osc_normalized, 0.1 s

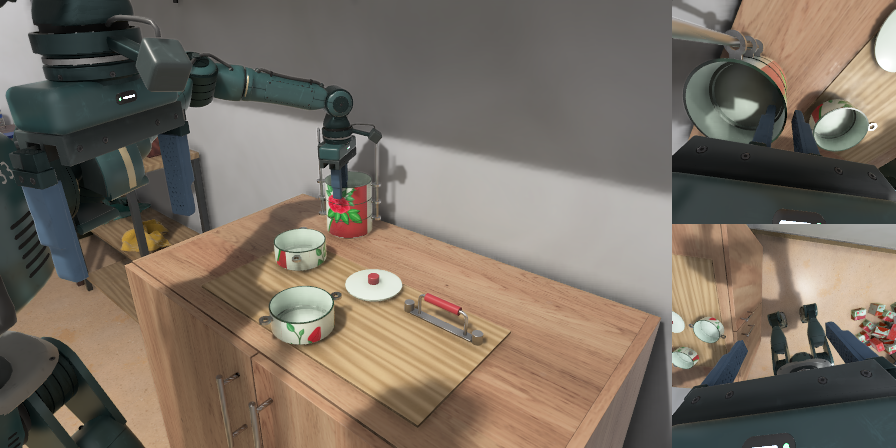R 352 17 384, 0 0 -100, 0 -100 0, 110. L 209 740 126, 1 1 -100, 4 -100 -1, 24. Base. Camera 656 -242 553, -38 82 -43, 91 41 -3

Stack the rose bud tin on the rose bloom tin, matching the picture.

[0.000, 0.000, 0.000, 0.000, 0.000, 0.000, -1.00, 0.000, 0.000, 0.022, -0.005, 0.006, 0.000, 0.56, 0.000, 0.000, 0.000]
